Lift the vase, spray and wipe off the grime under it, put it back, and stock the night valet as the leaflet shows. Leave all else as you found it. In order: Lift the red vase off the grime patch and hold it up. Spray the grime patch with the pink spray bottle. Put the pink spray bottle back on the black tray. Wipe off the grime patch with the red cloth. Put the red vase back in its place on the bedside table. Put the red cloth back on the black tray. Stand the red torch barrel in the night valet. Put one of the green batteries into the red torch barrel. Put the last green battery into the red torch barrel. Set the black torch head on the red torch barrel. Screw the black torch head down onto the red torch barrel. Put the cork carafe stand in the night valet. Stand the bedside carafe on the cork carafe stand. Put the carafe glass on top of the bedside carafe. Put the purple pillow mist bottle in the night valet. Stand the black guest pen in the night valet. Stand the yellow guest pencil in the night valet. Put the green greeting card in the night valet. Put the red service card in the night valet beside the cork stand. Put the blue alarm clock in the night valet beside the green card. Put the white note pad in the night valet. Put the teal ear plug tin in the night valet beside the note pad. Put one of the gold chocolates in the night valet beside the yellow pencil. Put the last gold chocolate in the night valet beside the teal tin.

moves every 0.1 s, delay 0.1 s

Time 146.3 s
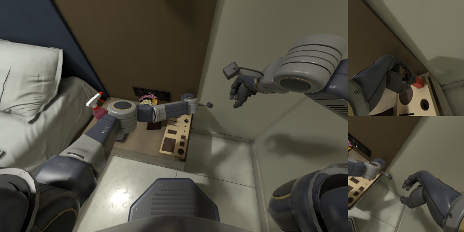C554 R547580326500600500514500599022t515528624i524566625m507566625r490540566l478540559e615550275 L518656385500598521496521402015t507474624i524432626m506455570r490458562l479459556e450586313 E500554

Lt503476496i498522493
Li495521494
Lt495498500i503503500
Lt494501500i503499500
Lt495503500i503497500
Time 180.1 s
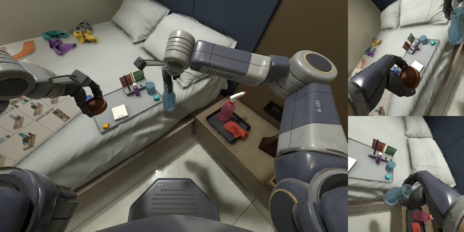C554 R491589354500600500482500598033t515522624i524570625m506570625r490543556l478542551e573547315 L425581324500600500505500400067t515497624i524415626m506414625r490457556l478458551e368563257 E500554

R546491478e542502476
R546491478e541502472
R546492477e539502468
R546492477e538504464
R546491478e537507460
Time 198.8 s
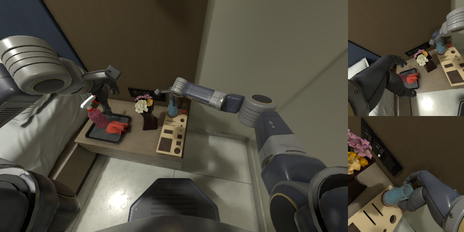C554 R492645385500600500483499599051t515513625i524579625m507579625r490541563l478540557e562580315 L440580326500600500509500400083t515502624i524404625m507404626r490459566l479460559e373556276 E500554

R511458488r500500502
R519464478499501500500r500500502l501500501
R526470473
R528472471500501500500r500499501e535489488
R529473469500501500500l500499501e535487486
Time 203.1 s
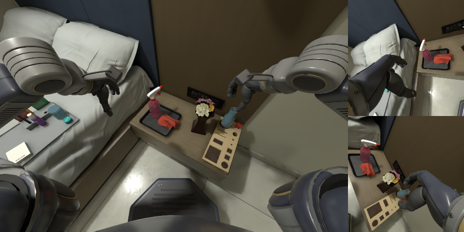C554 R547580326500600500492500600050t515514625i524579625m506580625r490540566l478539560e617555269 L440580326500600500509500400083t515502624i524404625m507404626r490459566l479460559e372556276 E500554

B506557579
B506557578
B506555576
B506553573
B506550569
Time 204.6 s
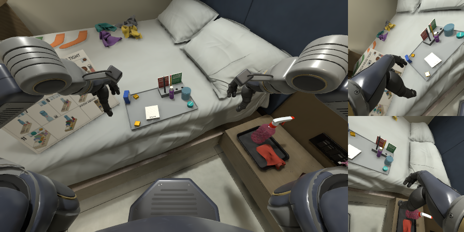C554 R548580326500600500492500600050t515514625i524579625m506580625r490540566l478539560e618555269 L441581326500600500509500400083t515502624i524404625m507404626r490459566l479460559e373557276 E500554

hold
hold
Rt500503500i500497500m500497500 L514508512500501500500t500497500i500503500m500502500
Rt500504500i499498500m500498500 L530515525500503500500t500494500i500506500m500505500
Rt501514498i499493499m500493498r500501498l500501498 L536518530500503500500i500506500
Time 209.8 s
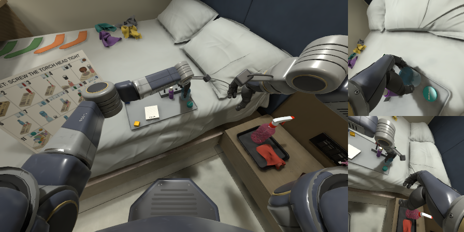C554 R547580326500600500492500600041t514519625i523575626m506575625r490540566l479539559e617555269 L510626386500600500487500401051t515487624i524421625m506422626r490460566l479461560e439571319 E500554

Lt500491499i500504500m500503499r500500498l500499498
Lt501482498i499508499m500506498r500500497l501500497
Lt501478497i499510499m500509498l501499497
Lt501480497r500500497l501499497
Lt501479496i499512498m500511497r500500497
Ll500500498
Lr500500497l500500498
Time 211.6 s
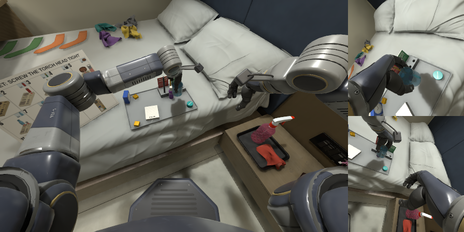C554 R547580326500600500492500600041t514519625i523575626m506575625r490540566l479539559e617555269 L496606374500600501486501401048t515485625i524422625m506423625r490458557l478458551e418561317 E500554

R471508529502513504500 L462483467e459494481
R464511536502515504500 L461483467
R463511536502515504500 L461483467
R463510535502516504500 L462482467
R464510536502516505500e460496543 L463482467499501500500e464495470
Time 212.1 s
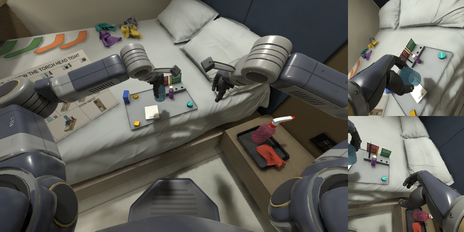C554 R533585341494600503513498599041t514518625i523575626m506575625r490540566l479539559e606550290 L475596356500600501486501401048t515485625i524422625m506423625r489458556l478458551e396559306 E500554

R465511536502516505500e459498537 L463482467e466495466
R465511535503516504500 L462482467e469498464
R464511535503516504500 L462482467e471501461
R464511536502515505500 L462482467e472503457
R465511536502515505500 L463482467e475505455
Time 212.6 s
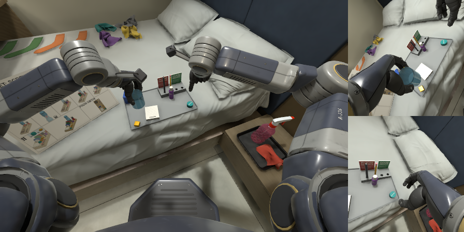C554 R512592362487599509543497590041t514518625i523575626m506575625r490540566l479539559e583550311 L454587338500600501485501401048t515485625i524422625m506423625r489458556l478458551e378558286 E500554

R466511535503516505500 L466483469500501500500e481506456
R466512535502516505500 L479489481e491503473
R468516533502515505500
R478530523502510503500
R490541511501505502500
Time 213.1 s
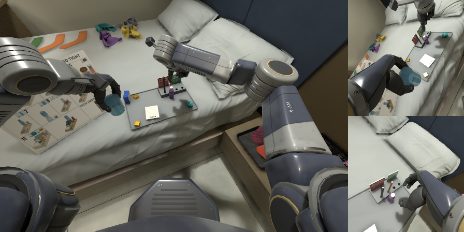C554 R493599382482597517567500574041t514518625i523575626m506575625r490540566l479539559e555555320 L440581326500600501484501401048t515485625i524422625m506423625r489458556l478458551e370560269 E500554

R498530504
R500513501
hold
L500499499
hold
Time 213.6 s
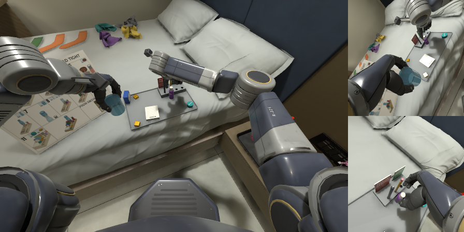C554 R490611385482597518571500571041t514518625i523575626m506575625r490540566l479539559e550562320 L440581326500600500484500401048t515485625i524422625m506423625r489458556l478458551e370560269 E500554

L501499499
hold
R501499499
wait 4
R502500499 L502499499
hold
hold
R501499499
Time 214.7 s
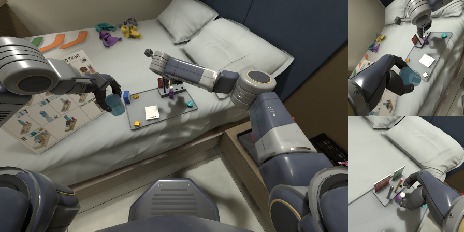C554 R490611385482597518571500571041t514518625i523575626m506575625r490540566l479539559e550562320 L441581326500600500484500401048t515485625i524422625m506423625r489458556l478458551e370560269 E500554

hold
R501500499
R501508499
R500516498e498505500
R500519498
R501517499
R501516499
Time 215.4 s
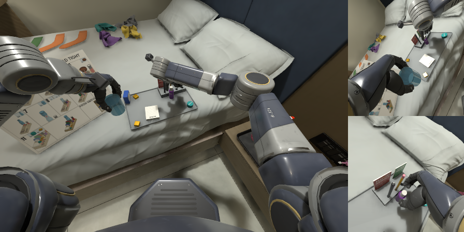C554 R490617385482597518571500571041t514518625i523575626m506575625r490540566l479539559e550564320 L441580326500600500484500401048t515485625i524422625m506423625r489458556l478458551e370560269 E500554

R501514499
R501510499
R501505500
hold
hold
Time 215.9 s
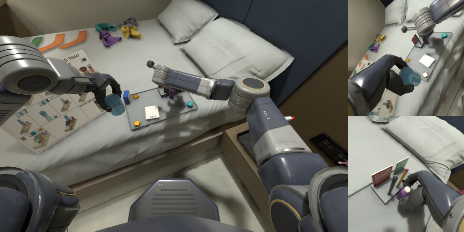C554 R490624385482597518571500571041t514518625i523575626m506575625r490540566l479539559e550567319 L441580326500600500484500401048t515485625i524422625m506423625r489458556l478458551e370560269 E500554

R500499499t501506500i500495500m500496500
Rt501507500i500494500m500495500
Ri500494500m500495500
Rt500506500i500494500m500495500
Rt500505500i500494500m500495500
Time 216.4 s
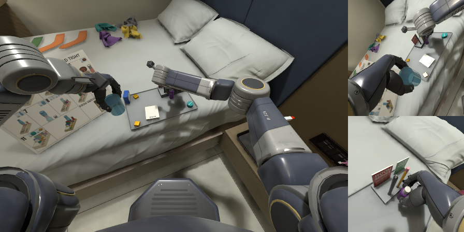C554 R490624385482597518571500571029t515525625i523569626m506570625r490540566l479539559e550568319 L441580326500600500484500401048t515485625i524422625m506423625r489458556l478458551e370560269 E500554

Rt500505500i500494500m500495500
Rt500501500m500495500
Rt500505498i500497499m500499499
Rt501513496i499494498m500496498r500500498l500500498
Rt502521494i499491497m500493497r500500497
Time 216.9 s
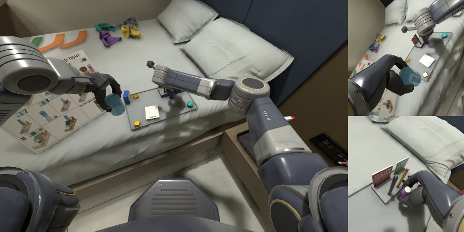C554 R490624385482597518571500571022t515527625i524564626m506566625r490540566l479539559e550567319 L441580326500600500484500401048t515485625i524422625m506423625r489458556l478458551e370560269 E500554

Rt502521494i499490497m500491497l501500497
Rt502520494i498489497r500500497
Rm500490496r500500497l501501497
hold
Rr500500497l500500498
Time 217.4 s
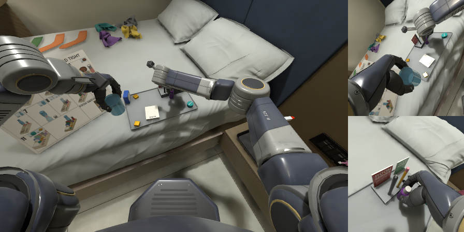C554 R490624385482597518571500571020t515530624i524564626m506566625r490540562l479540555e550568319 L441580326500600500484500401048t515485625i524422625m506423625r489458556l478458551e370560269 E500554

R501497499l500500498
R501488499i499489496r500500497l500500498
R501476499
R501463499r500501498l500501498e502479502
R501452499
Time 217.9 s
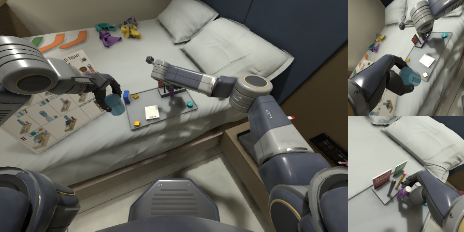C554 R490617385481597518571500571020t515530624i524563625m507566625r490540558l479540553e550565320 L441580326500600500484500401048t515485625i524422625m506423625r489458556l478458551e370560269 E500554

R505449495500499500500
R511454489500497500500r499501499l500501499
R522468478500495500500e532485496
R531482468500493500500e544489492
R536488464500492500500r500502499
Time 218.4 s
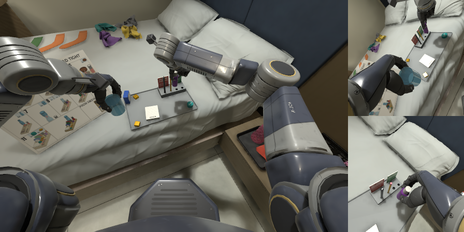C554 R497595378481597518566500575020t515530624i525563625m507566625r490542556l478542551e559554319 L441581326500600500484500401048t515485625i524422625m506423625r489458556l478458551e370560269 E500554

R537490463499492500500
R537490463499492500500
R536490463500491500500e545499476
R536490463500491500500e546498471
R536490462499492500500
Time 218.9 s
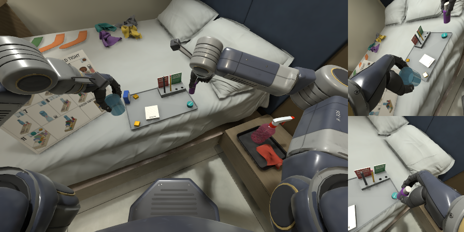C554 R517588358478597515553499584020t515530624i525563625m507566625r490543556l478542551e586552309 L440580326500600500484500401048t515485625i524422625m506423625r489458556l478458551e370560269 E500554

R536490463499492500500
R536490463499491500500t503520494
R536490463499491500500e538508453
R535490463500492500500e534507449
R535490463500492500500
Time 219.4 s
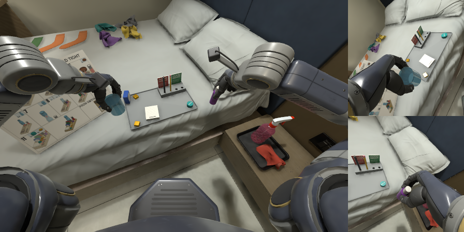C554 R537583337477597511539499592020t516530624i525563625m507566625r490543556l478542551e608555288 L440580326500600500484500401048t515485625i524422625m506423625r489458556l478458551e370560269 E500554

R533491466499492500500
R520494479499495500500
R506497493
R500499500
hold
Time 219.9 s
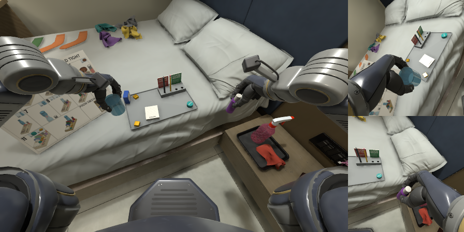C554 R548580326476597508531500595020t516530624i525563625m507566625r490543556l478542551e618561266 L440580326500600500484500401048t515485625i524422625m506423625r489458556l478458551e370560269 E500554

hold
hold
B499498497
B498492490
B495483480
B492474469
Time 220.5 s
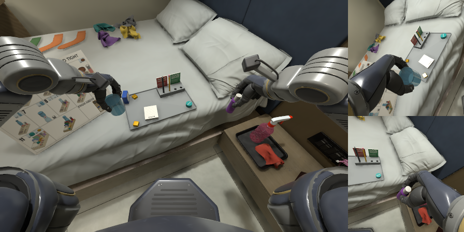C554 R548580326476597508531500595020t516530624i525563625m507566625r490543556l478542551e619561267 L441581326501600500484500401048t515485625i524422625m506423625r489458556l478458551e371560269 E500554

L503498499500500501500 B489466459
B487459450
L501499499 B485452442
B482447435
B480444430
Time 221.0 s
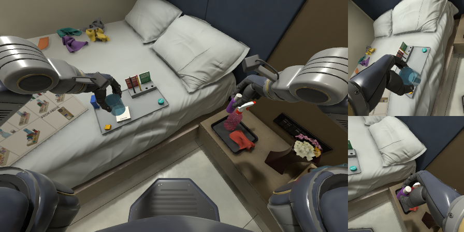C554 R548580326476597508531500595020t516530624i525563625m507566625r490543556l478542551e619561266 L441581326500600500484500401048t515485625i524422625m506423625r489458556l478458551e371560269 E500554

Rt504520494 B479441426
B479439424
B478438423
B478439424
B479440426
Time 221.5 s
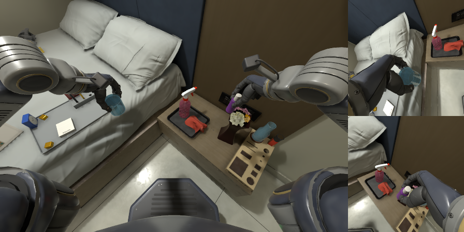C554 R547580326476597508531500595020t517529625i525564625m507565625r490543556l478542551e618561266 L440581326500600500484500401048t515485625i524422625m506423625r489458556l478458551e370560269 E500554

B480443429
B482448435
Rt501520493i497489497 B484453441
R498499499 B487459449
B489466458
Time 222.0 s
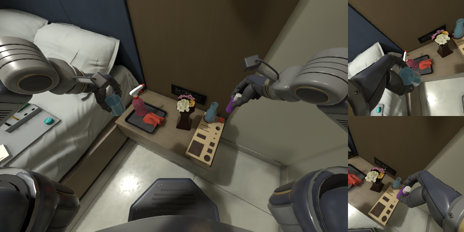C554 R547580326475597508531500595020t517529625i524564625m507565625r490543556l478542551e618561267 L440580326500600500484500401048t515485625i524422625m506423625r489458556l478458551e369560269 E500554

B492473468
B495481477
B497491488
hold
hold
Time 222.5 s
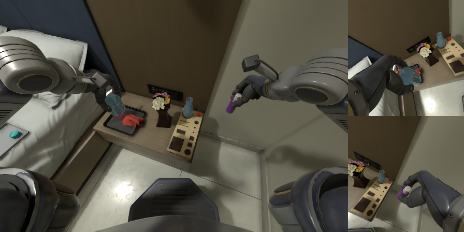C554 R547580326475597508531500595020t517530624i523564626m506565625r490543556l478542551e617561267 L440580326499600500484500401048t515485625i524422625m506423625r489458556l478458551e369560269 E500554

hold
hold
hold
Rt500520494
hold
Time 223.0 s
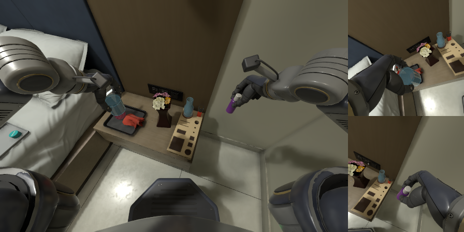C554 R548580326476597508531500595020t517530624i523564626m506565625r490543556l478542551e618561267 L440580326500600500484500401048t515485625i524422625m506423625r489458556l478458551e370560269 E500554

hold
L517507512
L534515525
L541517530
L540517529
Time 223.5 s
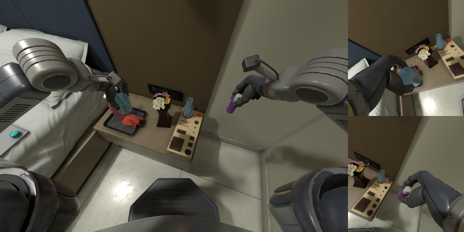C554 R548580326476597508531500595020t516529625i523564626m506565625r490543556l478542551e618561267 L448584332500600500484500401048t515485625i524422625m506423625r489458556l478458551e374559279 E500554

L540517528501500499500e529497540
L540517528
L540516529
L540517529
L539517529t501478496i498512499m501509498r500499500
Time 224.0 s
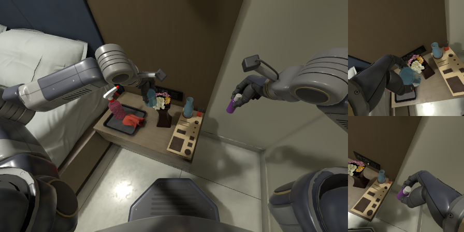C554 R548580326476597508531500595020t516529625i523564626m506565625r490543556l478542551e618561267 L470594348500600500484500401048t515485625i524422625m506423625r489458556l478458551e391558301 E500554

L539517529e538506525
L540517529501500499500e538503522
L540517529e539505519
L539517529e540508516
L539518529e543506514
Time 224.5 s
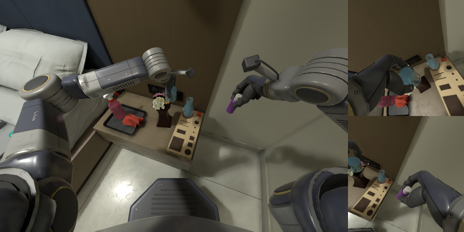C554 R547580326476597508531500595020t516529625i523564626m506565625r490543556l478542551e618561266 L492604365501600500484500401048t515485624i523422626m507423625r490457556l478458551e412561314 E500554

L539517529
L538517529501501499500
L535521526
L529525522
L517529513
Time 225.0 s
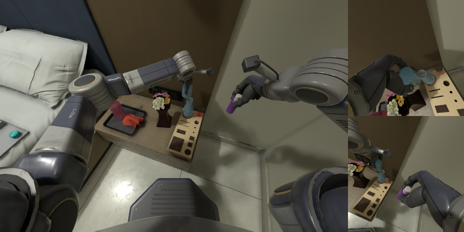C554 R547580326476597508531500595020t516529625i523564626m506565625r490543556l478542551e618561266 L513615380501600500483500401048t515485624i523422626m507423625r490457556l478458551e436565320 E500554

L506530505e511512498
L500521501
L499508500
L499501499
hold
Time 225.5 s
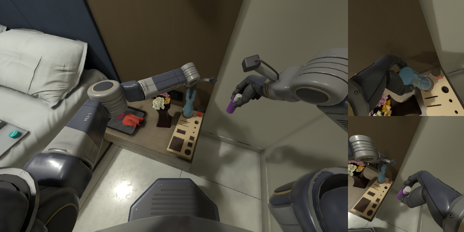C554 R547580326476597508531500595020t516529625i523564626m506565625r490543556l478542551e618561266 L518627384501600501483501401048t515485624i523422626m507423625r490457556l478458551e443570319 E500554

hold
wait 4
L498499499
hold
hold
hold
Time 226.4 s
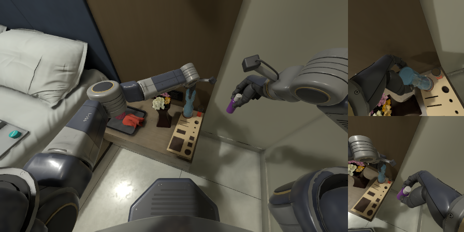C554 R547580326476597508531500595020t516529625i523564626m506565625r490543556l478542551e618561266 L518627384501600501483501401048t515485624i523422626m507423625r490457556l478458551e443570319 E500554

L499501499
L499502499
L499502500
L499501500t503478496
L500501499
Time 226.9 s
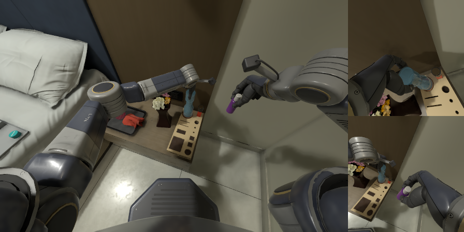C554 R547580326476597508531500595020t516529625i523564626m506565625r490543556l478542551e618561266 L517628384501600501483501401048t515485624i523422626m507423625r490457556l478458551e443571319 E500554

Rt501520493i499490496m499492497 L500501499
L499502499
L499502499
L499501499
hold
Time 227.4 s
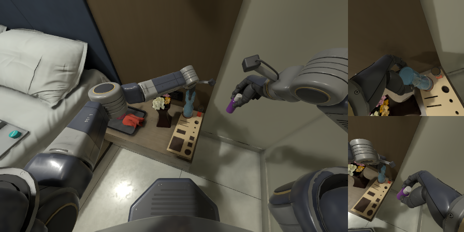C554 R547580326476597508531500595020t515530624i524564625m505565625r490543556l478542551e618561266 L517630384501600501483501401048t516485625i523422626m507423625r490457556l478458551e443572319 E500554

hold
hold
L500506499
L500513499
L499516499
L499515500500499500500
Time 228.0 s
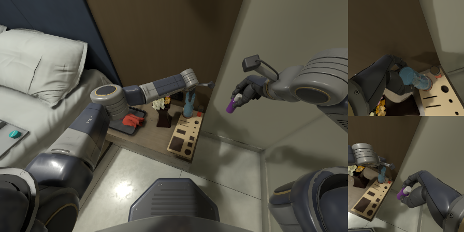C554 R547580326476597508531500595020t515530624i524564625m505565625r490543556l478542551e618561266 L518634384501600501483501401048t516485625i523422626m507423625r490457556l478458551e443573318 E500554

L499515499
L499514499t501479496
L499510500
L500505499t500484497i500509498m500507498
Lt500494500i500503500m500502500
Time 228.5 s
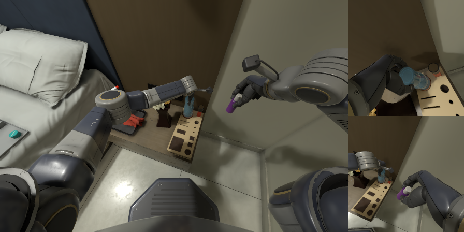C554 R547580326476597508531500595020t515530624i524564625m505565625r490543556l478542551e618561266 L517641384501600500484501401048t516485624i523422626m507423625r490457556l478458551e445578317 E500554

Lt500501500i500499500m500499500
Lt501502500i499498500m500498500
Lt501503500i499497500m500497500
Lt500504500i500496500m500496500
Lt500506500i500493500m500492500r500502503l501501504
